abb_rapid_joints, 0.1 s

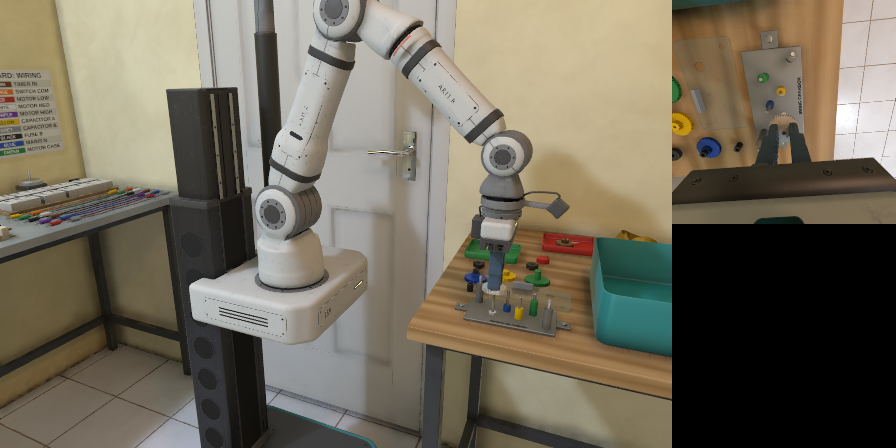R joints 2 16 119 0 45 -3, 493 -15 891, -1 0 -100, 1 -100 0, 14. Torso joints 405. Base. Camera 594 -821 1236, -44 85 -29, 89 45 -2
MoveAbsJ [2.2,16.0,118.9,0.4,45.4,-3.2], vmax, fine, tool0;
g_MoveTo 13.6;
Set_torso [404.7];
Set_base [0.0,0.0,0.0];

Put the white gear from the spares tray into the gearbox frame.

MoveAbsJ [2.1,16.6,119.1,0.4,44.6,-3.2], vmax, fine, tool0;
g_MoveTo 0.4;
Set_base [-0.1,0.0,0.0];
